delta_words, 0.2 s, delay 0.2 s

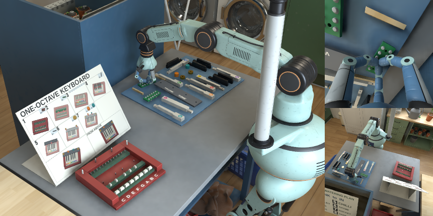R -62 1122 1765, 0 100 0, -64 0 77, 1, tips 0 -8 132, 7 4 133, -7 4 133. Base. Camera 1140, 1 59 81, 100 -1 0

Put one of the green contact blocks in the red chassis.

R right 10 down 1 near 15 close 1t500511493i485492488m515492488 B500500500
